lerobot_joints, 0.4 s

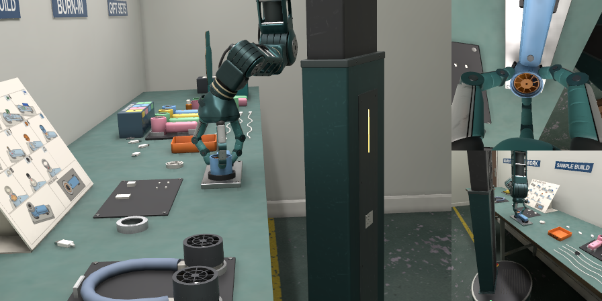R joints -103 -21 117 -41 -97 -91, 112 183 52, 1 1 -100, -99 -15 -1, 43, tips 0 -30 150, 25 15 150, -26 15 150. Torso joints 766. Base. Camera -670 1327 379, 54 -81 -21, -84 -55 -5
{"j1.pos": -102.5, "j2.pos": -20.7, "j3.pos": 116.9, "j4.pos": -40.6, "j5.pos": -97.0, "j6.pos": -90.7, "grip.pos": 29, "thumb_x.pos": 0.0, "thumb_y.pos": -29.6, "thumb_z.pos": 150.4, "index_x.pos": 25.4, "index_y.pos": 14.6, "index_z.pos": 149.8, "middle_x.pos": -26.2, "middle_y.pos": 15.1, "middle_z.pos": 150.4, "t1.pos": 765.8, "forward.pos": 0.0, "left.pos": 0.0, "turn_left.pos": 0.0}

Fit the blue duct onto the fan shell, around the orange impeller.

{"j1.pos": -102.4, "j2.pos": -20.5, "j3.pos": 117.5, "j4.pos": -40.3, "j5.pos": -97.9, "j6.pos": -91.7, "grip.pos": 19, "thumb_x.pos": 0.0, "thumb_y.pos": -3.6, "thumb_z.pos": 139.4, "index_x.pos": -5.6, "index_y.pos": -3.4, "index_z.pos": 132.8, "middle_x.pos": 5.8, "middle_y.pos": -3.9, "middle_z.pos": 132.4, "t1.pos": 764.2, "forward.pos": 0.1, "left.pos": 0.0, "turn_left.pos": 0.0}
